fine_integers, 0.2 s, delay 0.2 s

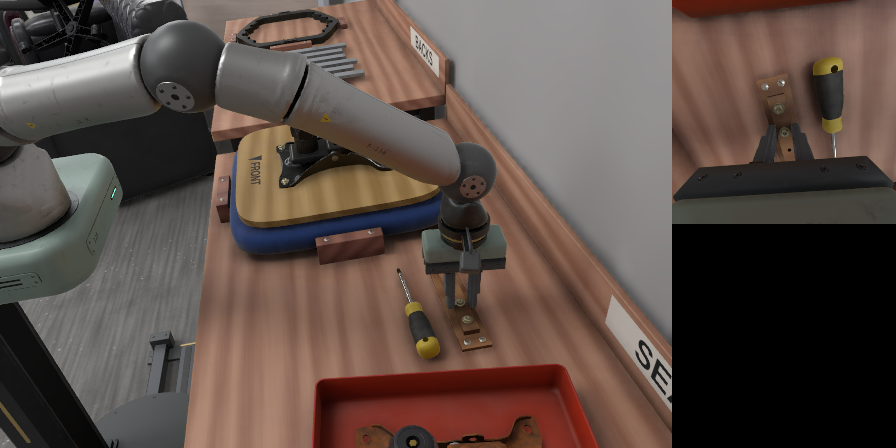R 695 -188 32, 0 0 -100, -99 14 0, 22. Base. Camera 492 -770 624, 4 81 -58, 99 -13 -11
69463,-18765,3223,-20583,23730,68,2168,0,0,0

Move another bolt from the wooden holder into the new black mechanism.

69431,-18751,3248,-20578,23737,24,0,0,-24,0
